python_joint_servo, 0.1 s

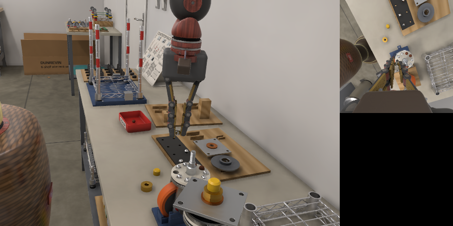R joints 6 2 32 104 1 42 -85, 504 -47 242, 0 1 -100, 98 -21 0, 12. Torso joints 247. Base. Camera 337 -684 542, 20 90 -38, 98 -19 7
arm.servo_j([0.108, 0.039, 0.558, 1.820, 0.022, 0.725, -1.485])
arm.gripper.move(0.012)
torso.move(0.247)
base.move(0.000, 0.000, 0.000)

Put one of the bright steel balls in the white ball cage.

arm.servo_j([0.146, 0.075, 0.586, 1.817, 0.002, 0.665, -1.508])
arm.gripper.move(0.009)
torso.move(0.248)
